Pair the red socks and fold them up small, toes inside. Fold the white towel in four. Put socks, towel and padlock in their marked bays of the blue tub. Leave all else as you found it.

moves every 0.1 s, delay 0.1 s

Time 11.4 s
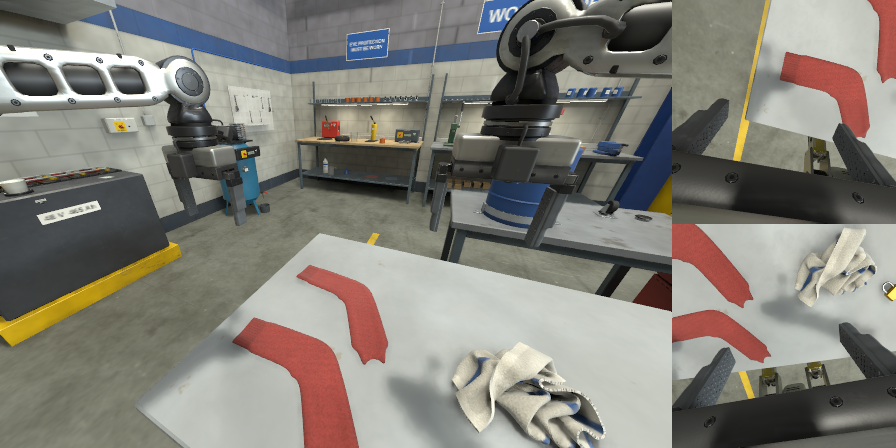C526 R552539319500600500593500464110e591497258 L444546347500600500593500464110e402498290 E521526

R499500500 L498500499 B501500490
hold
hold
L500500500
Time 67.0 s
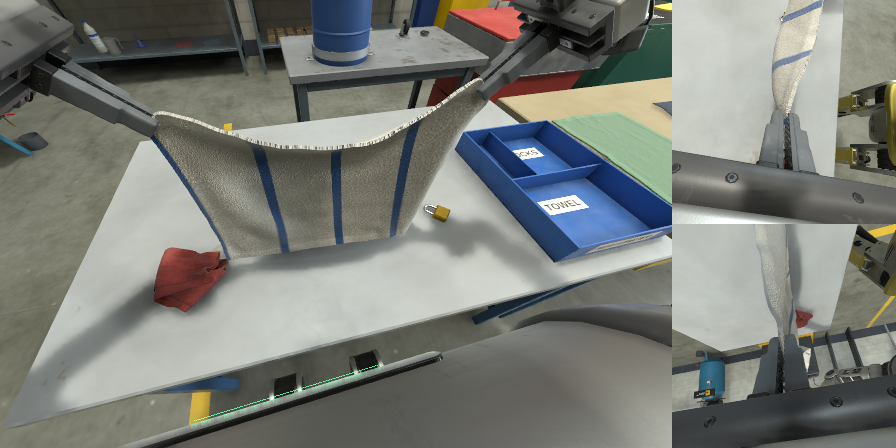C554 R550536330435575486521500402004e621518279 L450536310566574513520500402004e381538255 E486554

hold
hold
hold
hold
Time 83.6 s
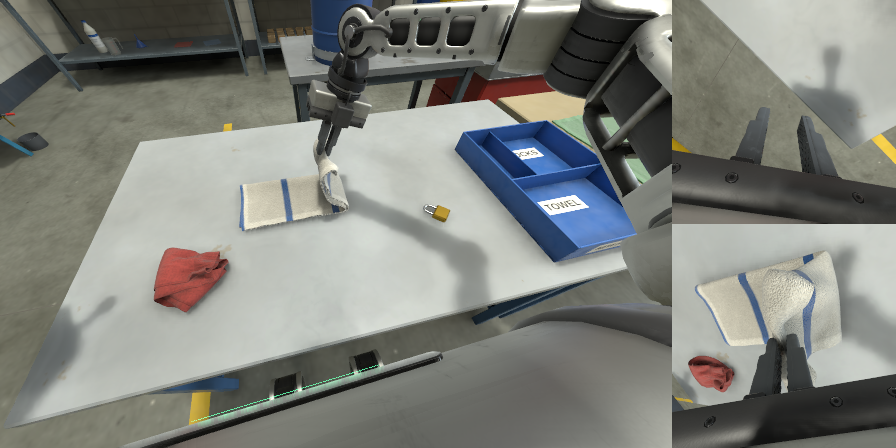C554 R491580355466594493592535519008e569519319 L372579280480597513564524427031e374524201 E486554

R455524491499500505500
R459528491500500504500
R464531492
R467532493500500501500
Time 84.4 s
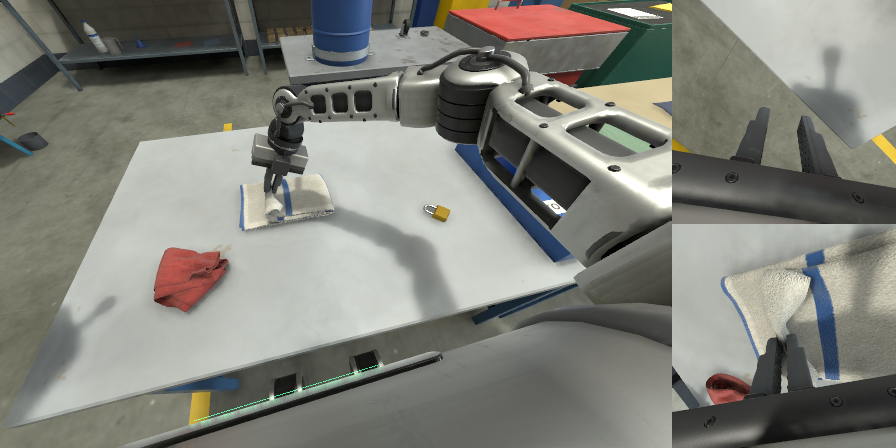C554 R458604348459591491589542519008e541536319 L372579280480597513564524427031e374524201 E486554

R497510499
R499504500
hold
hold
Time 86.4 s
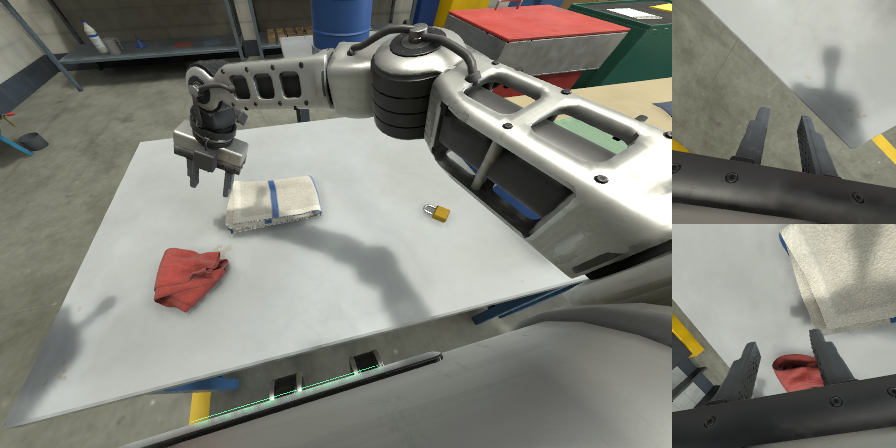C554 R433588336458591492591541492053e522527314 L372580280480597513564524427031e374524201 E486554

R495502482493516499500
R494502482492516499506
R495502482492517499500
R494502482493517499506
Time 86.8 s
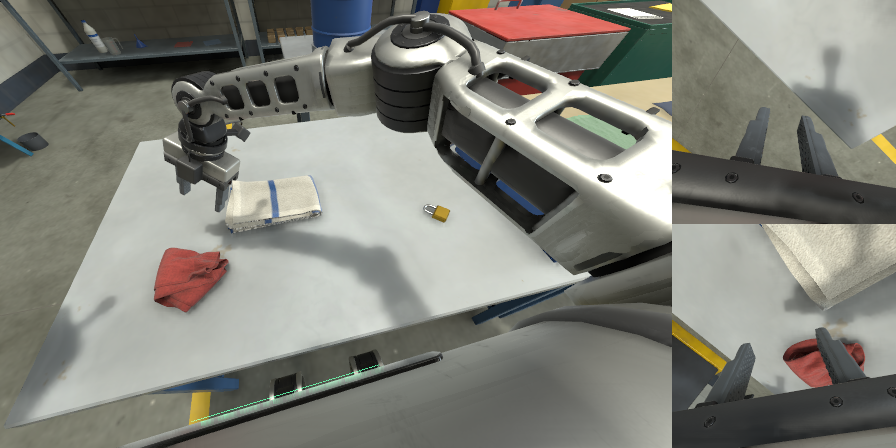C554 R431589329458590493586538466065e522525314 L372579280480597513564524427031e374524201 E486554

R495502482493516498500
R494501483492516499507e494490496
R494502483492516499500e495491496
R495502482493516499506
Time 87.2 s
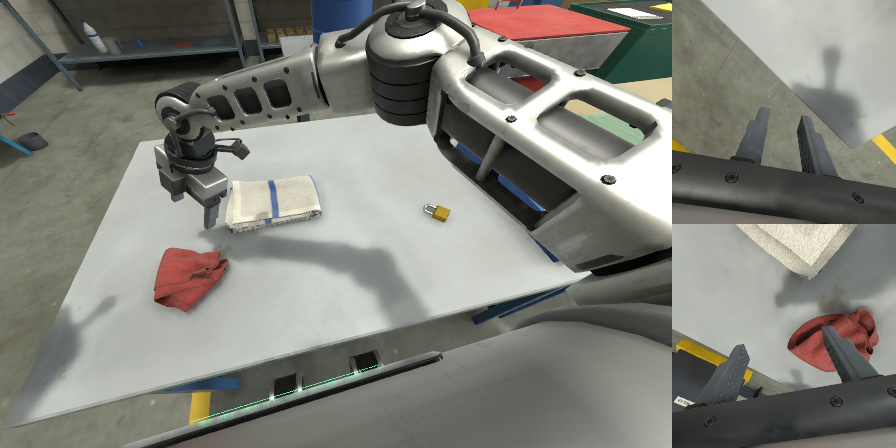C554 R428590321457590493574530440078e520521312 L372580280480597513564524427031e374524201 E486554

R495502482493516499500
R494502482493516499506
R494502483493516499500
R494501483492516499506
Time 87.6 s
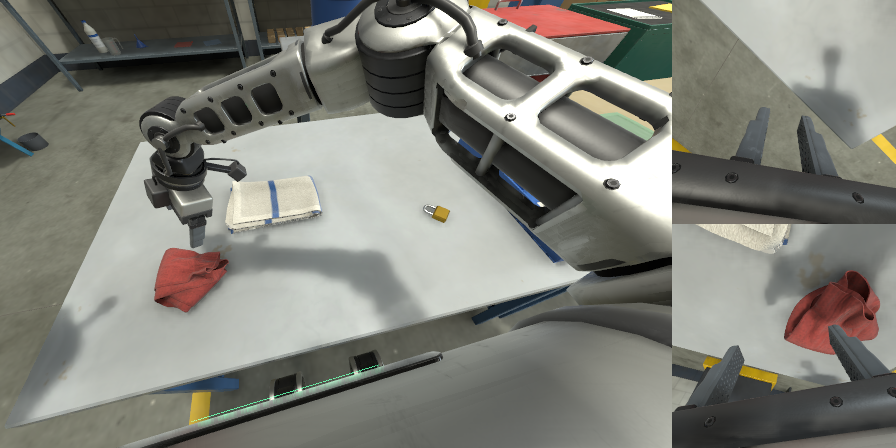C554 R425591313457590494558522422090e517518310 L372580280480597513564524427031e374524201 E486554

R495502482492517499500
R495501482493517499506
R495502482493516499500
R495502483492516499506
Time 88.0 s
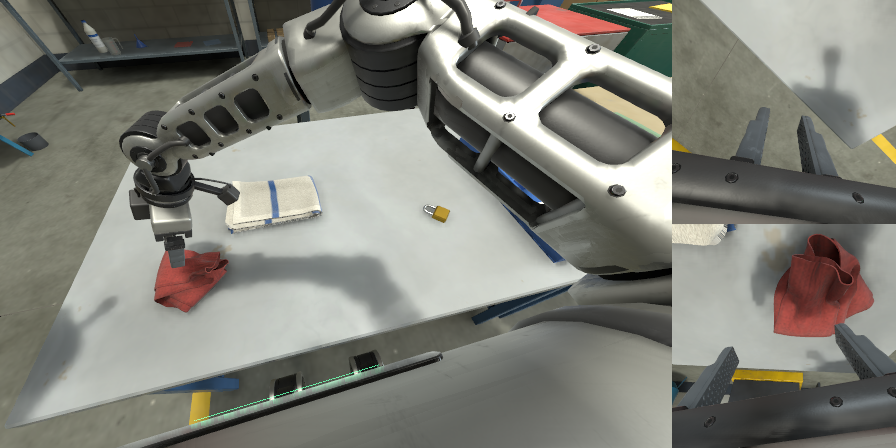C554 R423592306457590494540513409102e514516308 L372580280480597513564524427031e374524201 E486554

R494502483493515499500e495502496
R495502485494514499500e497505498
R496501488495511500500e498504499
R497500492496507500500e498502499
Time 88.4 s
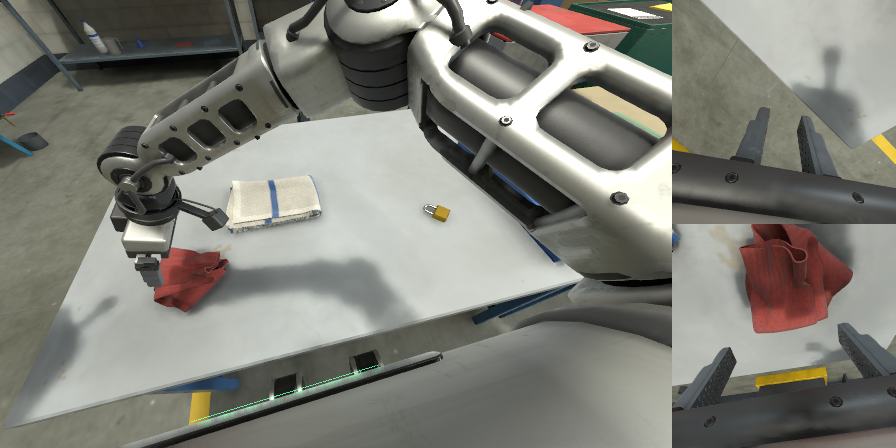C554 R421592299457590495519503402108e512515306 L372579280480597513564524427031e374524201 E486554

R499500496498504500500e499502500
R500500499e500500500
hold
hold
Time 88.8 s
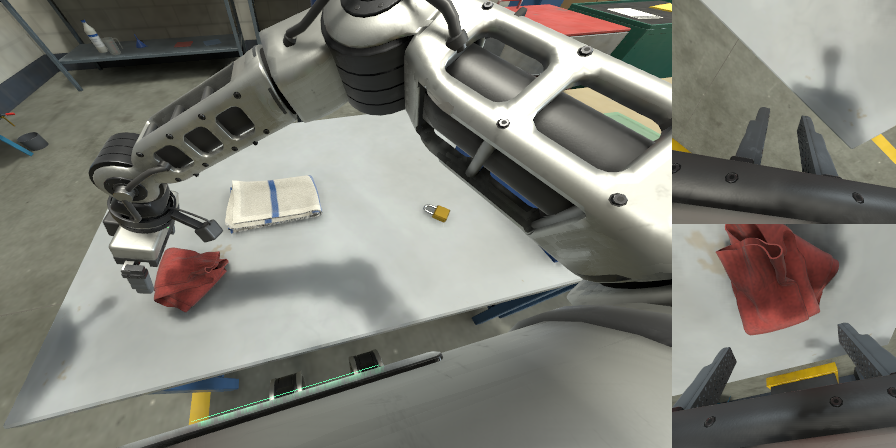C554 R420592297456590495511500401108e511516306 L372579280480597513564524427031e374524201 E486554

R501507499500502500500e499506501
R503514499500504500500e501511503
R505523498500506500500e501519504
R505529499500507500500e501525504
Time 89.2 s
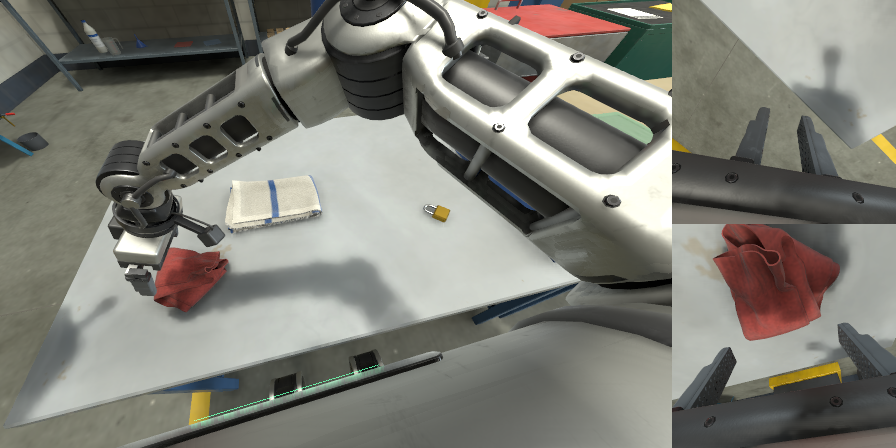C554 R421595297456590496509500400108e511518307 L372579280480597513564524427031e374524201 E486554

R503531498500505500500e501529503
R501527499e501527501 Le500500501
R500522500e500525500
R500517501500500500482e502518500
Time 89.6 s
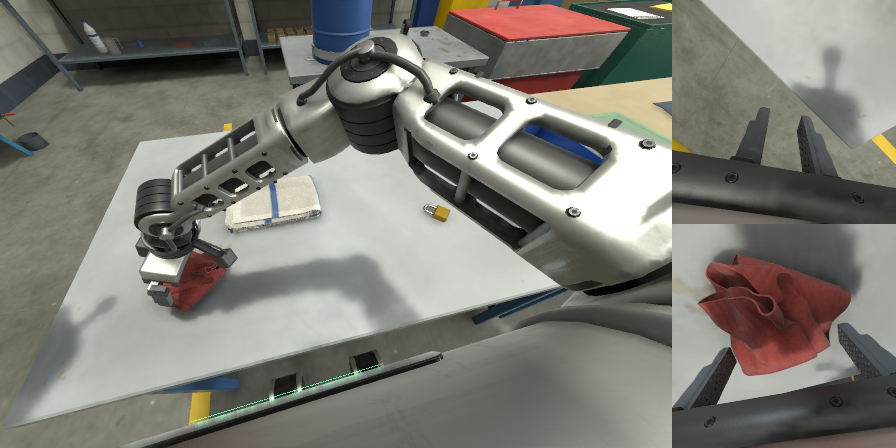C554 R422607296456590499502500400108e512529308 L372579280480597513564524427031e374524201 E486554

R501510500
R502503501500500500490
R503500501500500500490
R502501501500500500490
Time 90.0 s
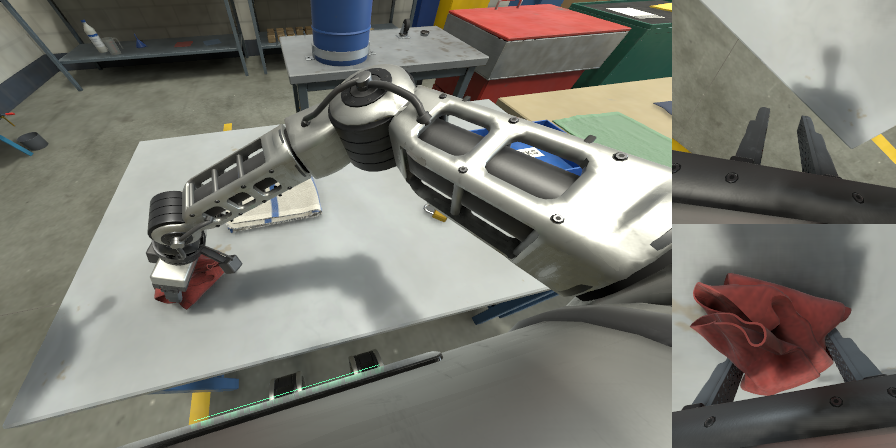C554 R423611296456590499502500400081e512534308 L372579280480597513564524427031e374524201 E486554

R502501500501500500490
R502500500501500500490
R502500500500500499490
R502501501500500499490
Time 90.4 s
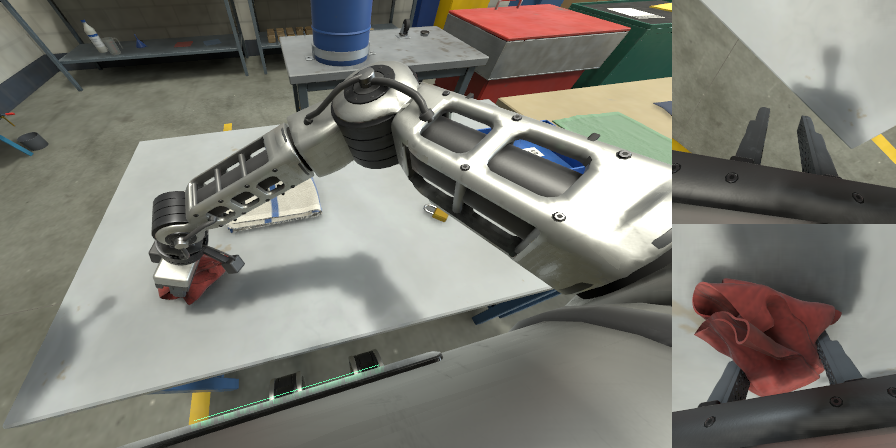C554 R424611296456590499502500400060e513533309 L372579280480597513564524427031e374524201 E486554

R501501500500500500490
R501501500500500500490
R500501500500500500490
R500501500500500500490
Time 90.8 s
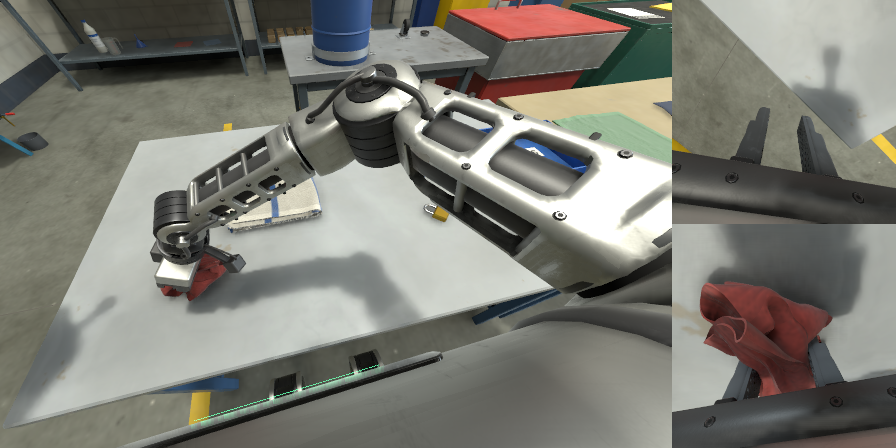C554 R424611296456590499502500400042e513533309 L372579280480597513564524427031e374524201 E486554

R500501500501500500490
R500501500501500500497
hold
hold
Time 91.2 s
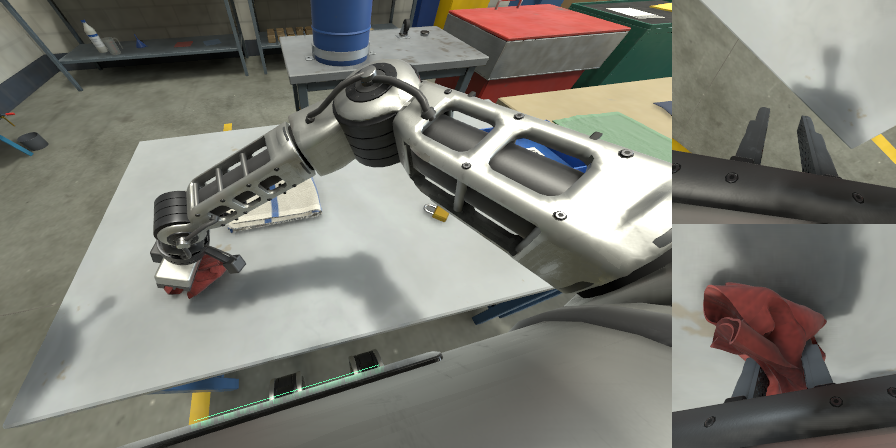C554 R424611296456590499502500400030e513533309 L372579280480597513564524427031e374524201 E486554

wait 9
R503491501
R506480503
R510466504
R515457506
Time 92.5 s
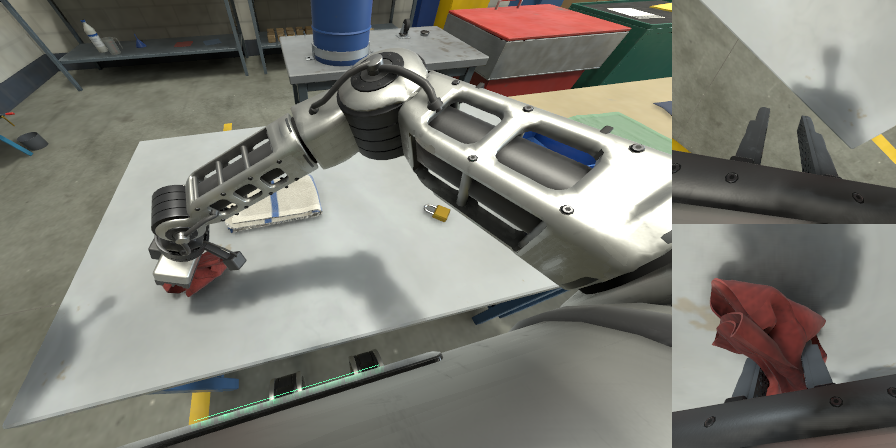C554 R426606297456590500502500400030e517527311 L372579280480597513564524427031e374524201 E486554

R521452508500500499500
R527453510500500498500
R535460513501500497500
R542469516502500496500
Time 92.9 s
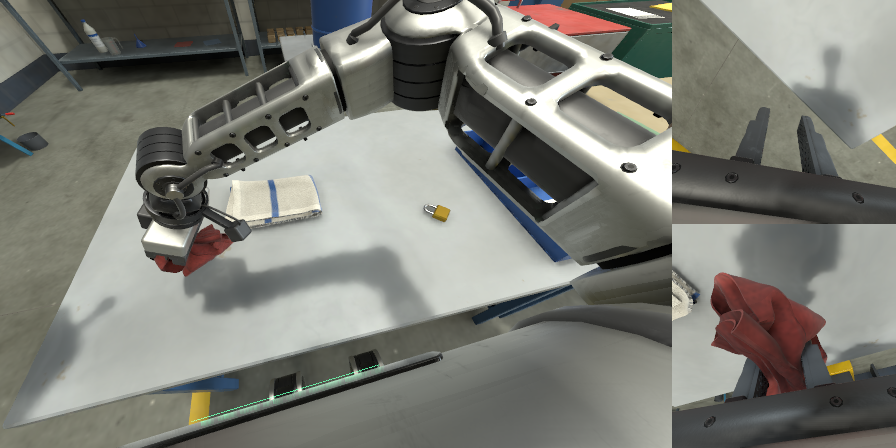C554 R436586301457590500501501400030e529515316 L372579280480597513564524427031e374524201 E486554

R548480518502500495500e542479508
R552488519502499495500e544483506
R554496520502499494500
R554499521503499494500
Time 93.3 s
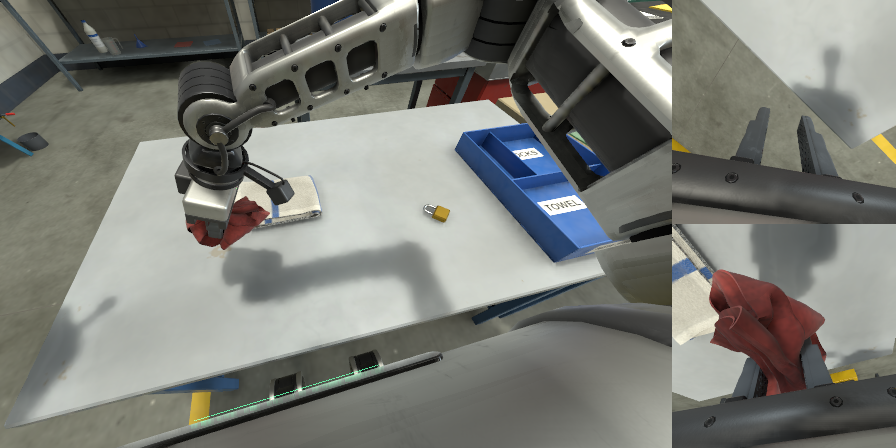C554 R454579307463593503502504400030e543509318 L372580280480597514564524427031e374524201 E486554

R555501521503500493500
R555500520503500493500
R554501520502500493500
R554500520502499493500e543496491
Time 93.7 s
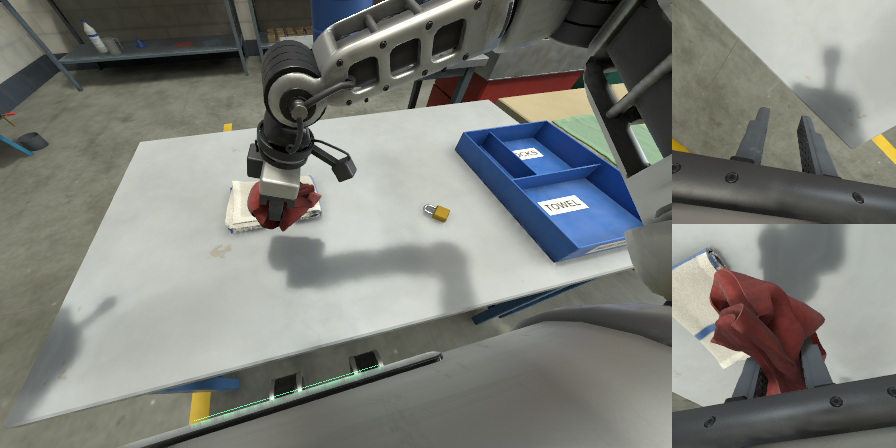C554 R480579317472596507503508400030e567506317 L372580280480597513564524427031e374524201 E486554

R554500520503499494500e542497488
R554500521503500494500e541499486
R554500521503500493500e541501484
R554500521503499493500e539502482
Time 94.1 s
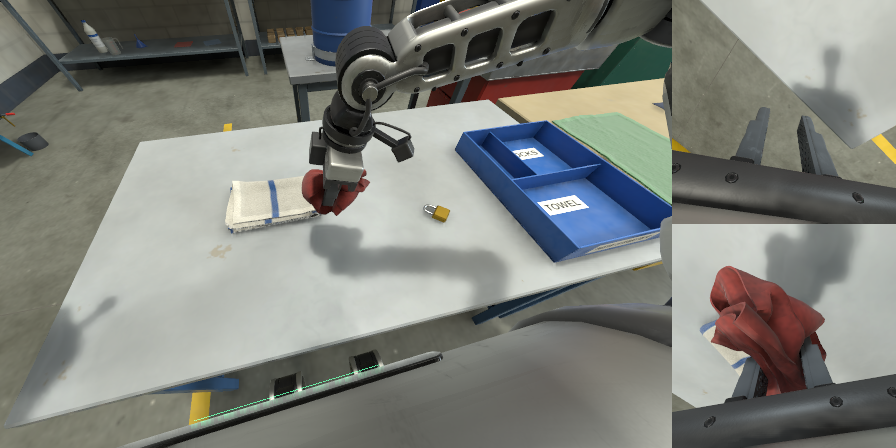C554 R500579324479597510505511401030e581506313 L372580280480597513564524427031e374524201 E486554

R554500520503499493500
R554500520502500493500
R554500520502500493500
R554499521503500494500
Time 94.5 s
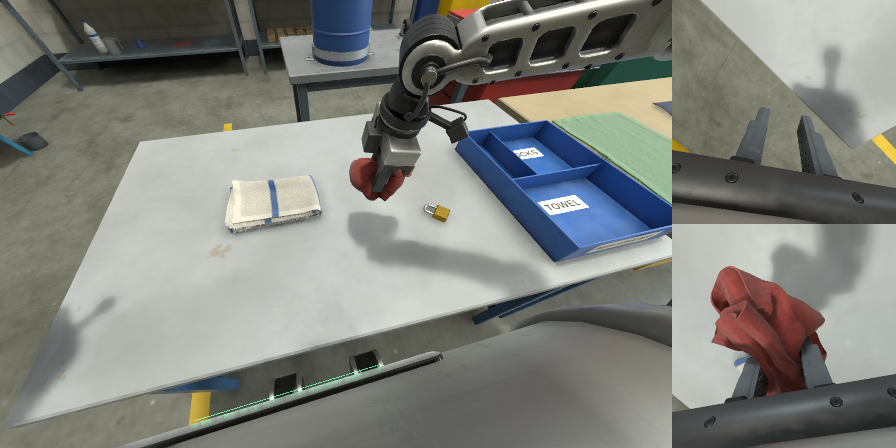C554 R523578333489598513507514401030e597508304 L372579280480597514564524427031e374524201 E486554

R555499521503500494500e527507477
R555499521503500493500
R554499521503500493500
R554500520502499493500
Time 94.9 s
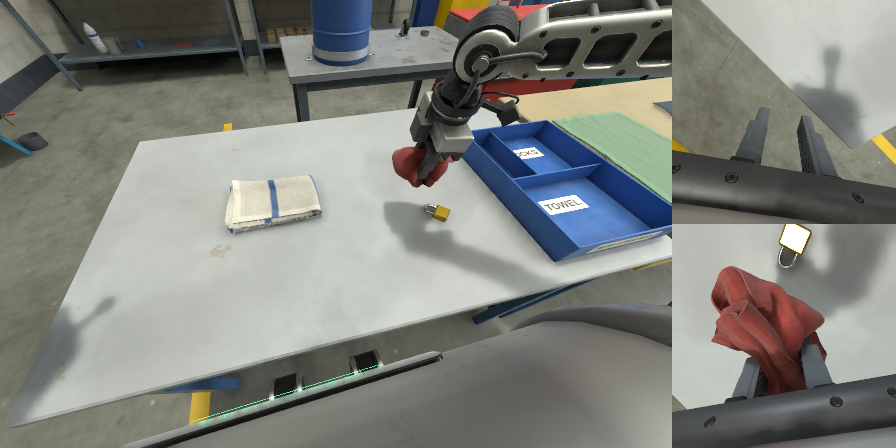C554 R549578342498598518509518402030e611513292 L372579280480597513564524427031e374524201 E486554

R554499520502499493500
R554499520503500493500
R554499520503500494500
R554499521503500494500
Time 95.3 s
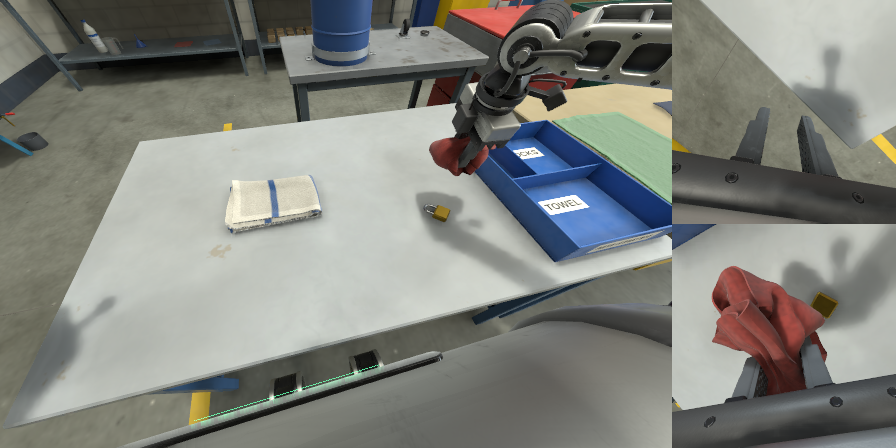C554 R570578350506598520511520403030e616517287 L372579280480597513564524427031e374524201 E486554

R554499521503500493500
R554499520503499493500
R554499520503499493500
R554499521503500493500
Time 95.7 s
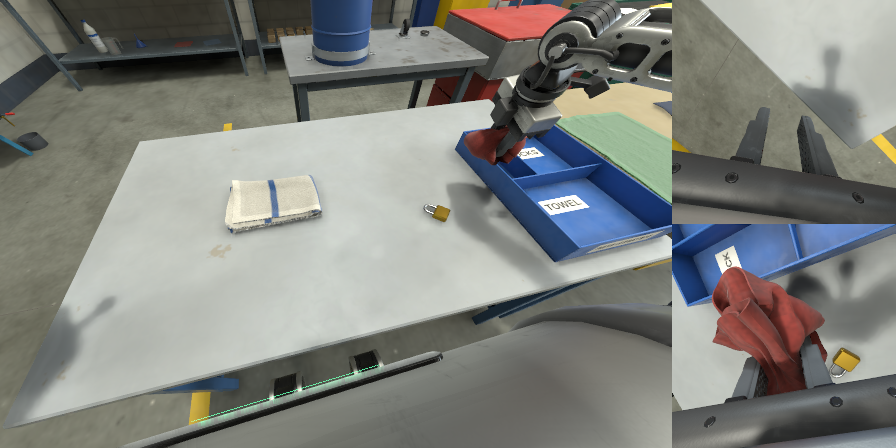C554 R596577359516596525514523404030e620521281 L372579280480597513564524427031e374524201 E486554

R554498521502500494500
R554498520502500494500
R553499520503499493500e497497505
R553501521503499493500
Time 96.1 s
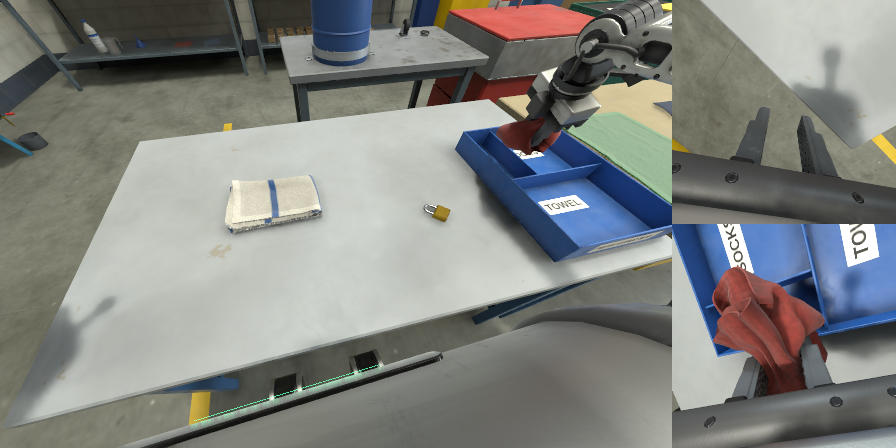C554 R616577367523593527516524404030e620521281 L372579280480597513564524427031e374524201 E486554

R551505521503500494500
R547513520502500495500
R537524518502500496500
R528534516
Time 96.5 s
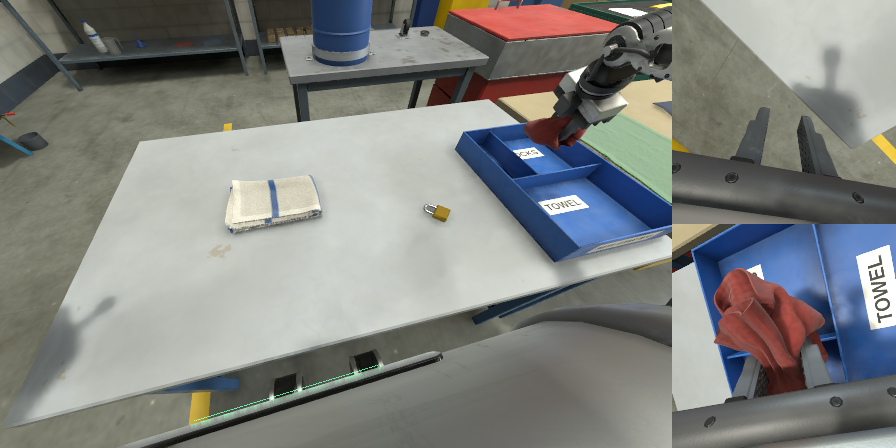C554 R638579375531590530519525405030e617521287 L372579280480597514564524427031e374524201 E486554

R519541514
R512542512501500499500
R506539508
R503534504
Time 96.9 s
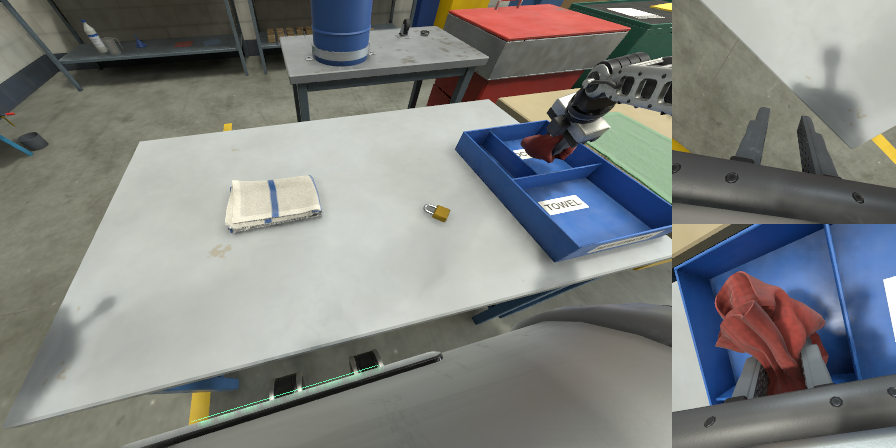C554 R648595380533589531519526405030e610527296 L372579280480597513564524427031e374524201 E486554

R501528501
R500522501500500500518
R499511501
R499501500500500500540
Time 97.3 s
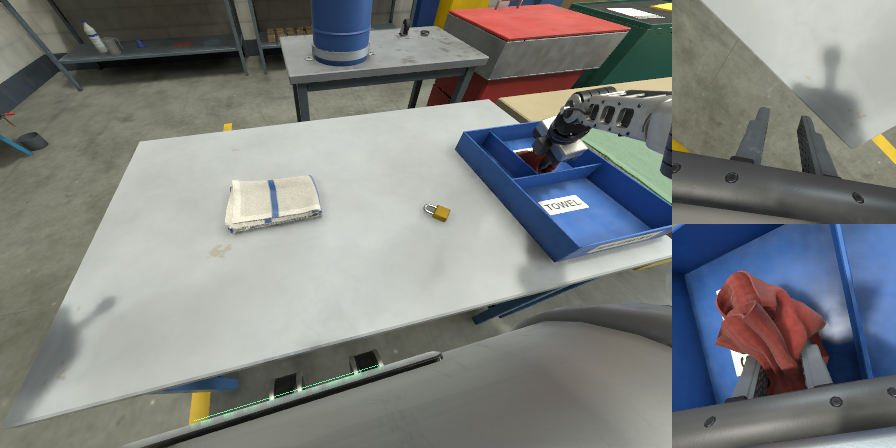C554 R649607381533589531520526405035e605535301 L372579280480597513564524427031e374524201 E486554

R500496500500500500533
R500495499500500500522
R499496500
hold
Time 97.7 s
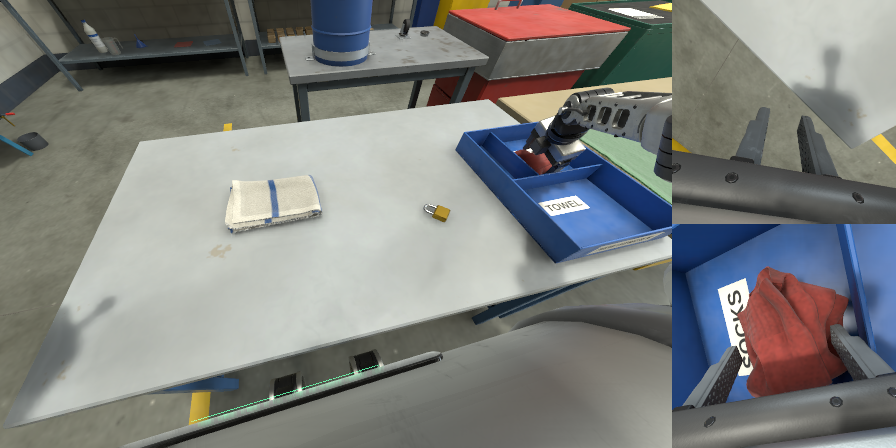C554 R649607381533589531520526405097e605535301 L372579280480597513564524427031e374524201 E486554

R501498500
hold
hold
hold
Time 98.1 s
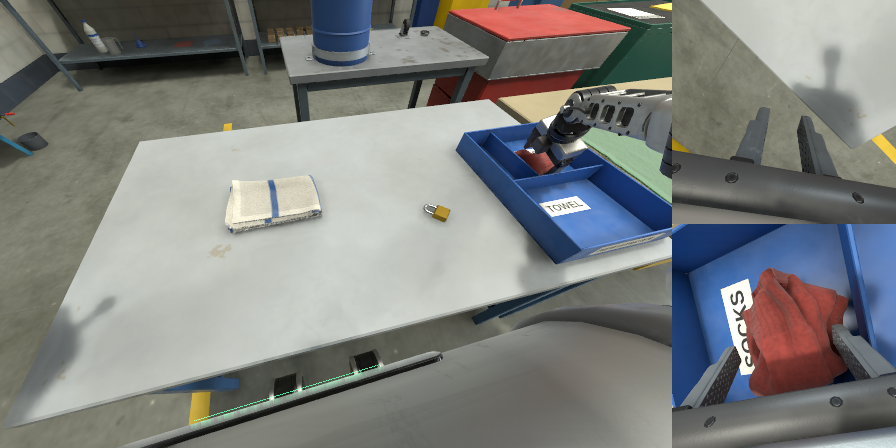C554 R649606381533589531520526405097e606534300 L372579280480597513564524427031e374524201 E486554

hold
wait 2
R498492499
R497481497
R495466496
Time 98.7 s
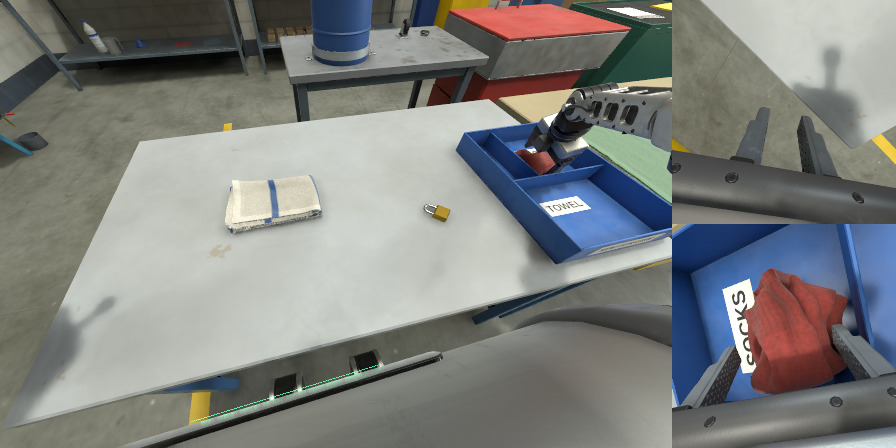C554 R648602381533589531520526405097e608531298 L372579280480597513564524427031e374524201 E486554

R493456495
R490450494500500501500
R485451493500502502497
R473460492500505504500
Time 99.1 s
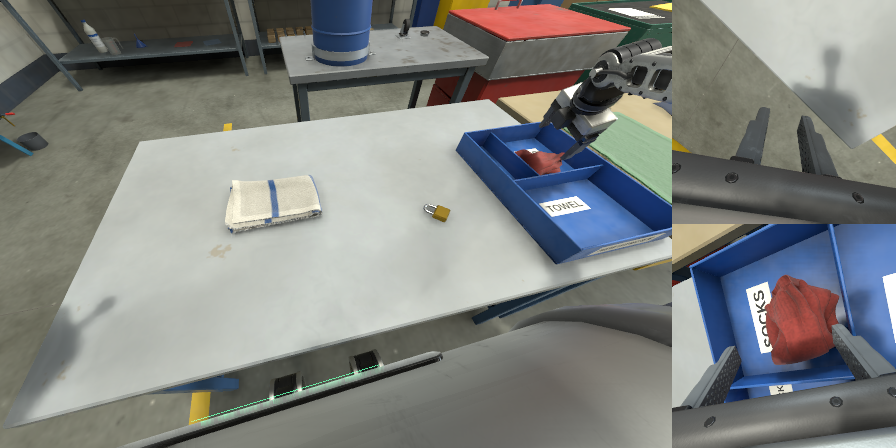C554 R645585379533589531519526405095e613524293 L372579280480597513564524427031e374524201 E486554

R460472492500509506500
R451486492499512508500
R446495492499514510496
R444500492499514510500
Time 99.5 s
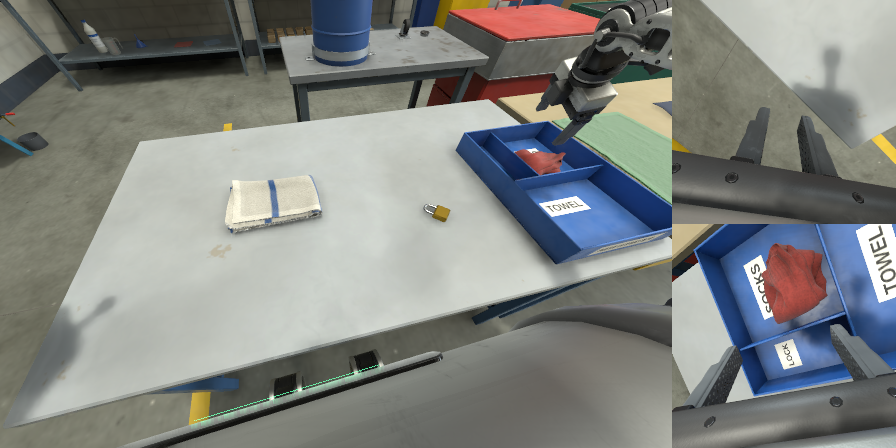C554 R627575375528592527503527404090e615520288 L372579280480597513564524427031e374524201 E486554

R444500492499514510497e495494505
R444500492499514510500e492492510
R445500492498515509500
R445501491498515509500
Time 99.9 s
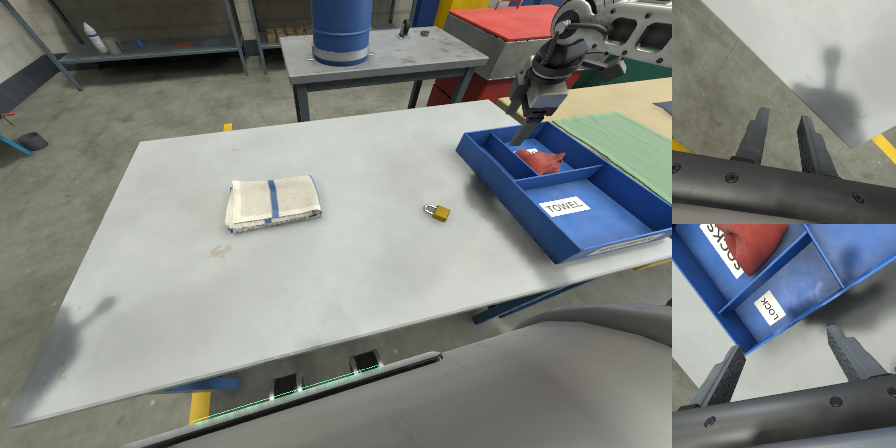C554 R604575372520596521479525405087e613518291 L372579280480597513564524427031e374524201 E486554

R444501492498515509495
R445501492498515508500
R445502492497514507500
R445503492498514507500e482493516
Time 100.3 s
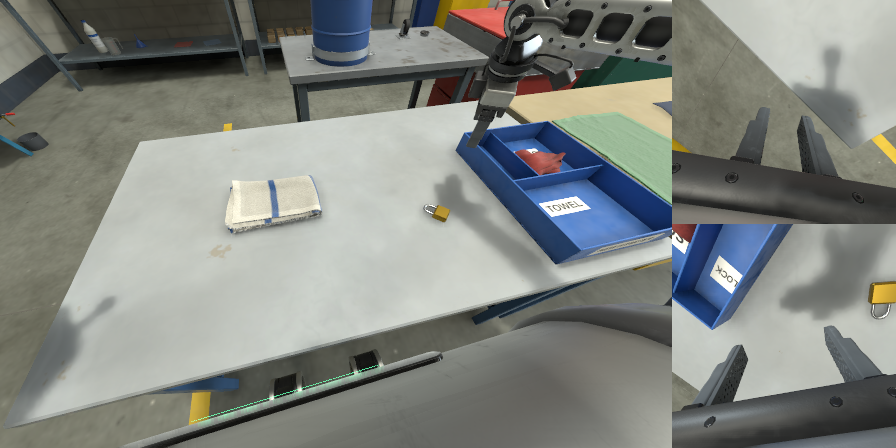C554 R580575369513598515456519412082e608516296 L372579280480597513564524427031e374524201 E486554

R445505492498515506496
R446506493498515505500
R446508493498514505500
R447510493499514504500
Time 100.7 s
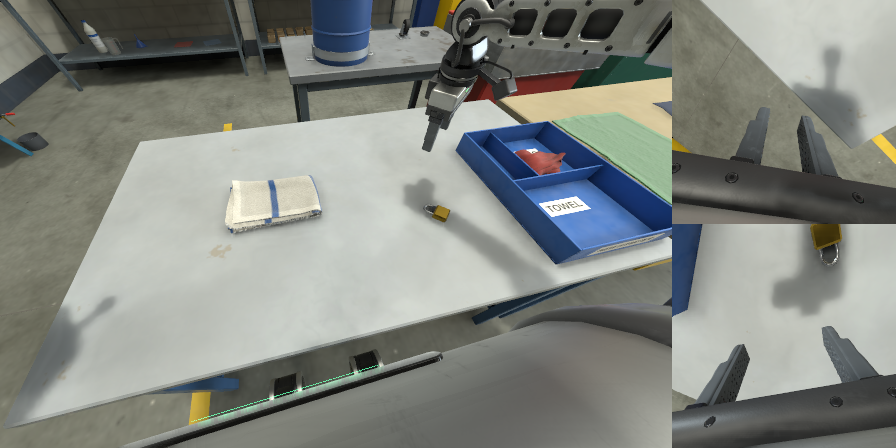C554 R557577366507599510438512423078e600514304 L372579280480597513564524427031e374524201 E486554

R447511493499514503497
R447512493498514503500e467499518
R447512493498514503500
R448513493499514502500
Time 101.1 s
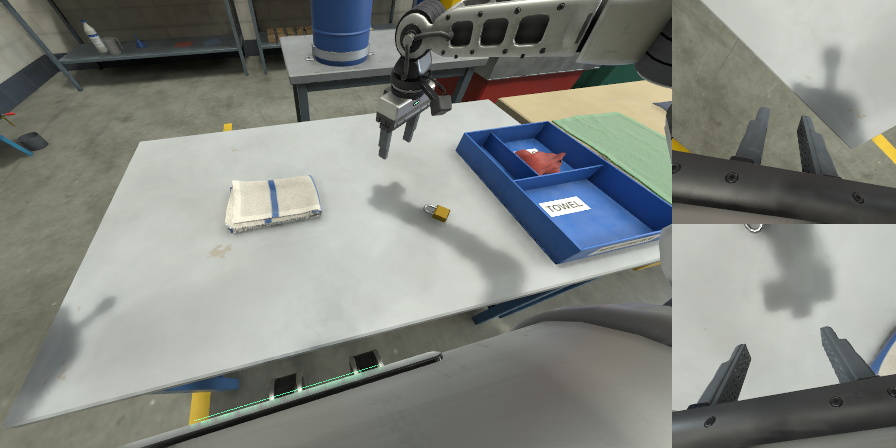C554 R531583362504600506421507439075e583514314 L372579280480597513564524427031e374524201 E486554

R447513494499514502496
R447512494499513502500
R447512493499513502500
R448512493499514502500
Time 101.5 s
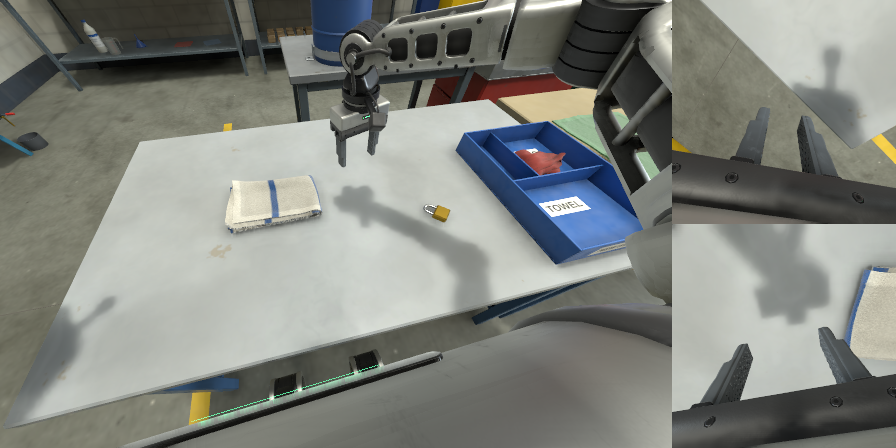C554 R512587360503600504412504454071e571516318 L372579280480597513564524427031e374524201 E486554

R448513494498514502496
R450512494498513502500
R454511494499512502500
R465508495500509501500
